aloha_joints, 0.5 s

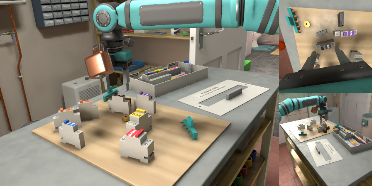R joints -22 25 67 0 88 -88, 844 312 105, 0 0 -100, -94 -35 0, 61. Base. Camera 235 829 377, 65 -67 -35, -73 -68 -6
[-0.380, 0.430, 1.163, -0.004, 1.544, -1.544, 0.56, 0.000, 0.000, 0.000]

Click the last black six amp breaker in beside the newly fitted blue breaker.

[-0.377, 0.428, 1.173, 0.000, 1.535, -1.546, 0.56, 0.000, 0.000, 0.000]
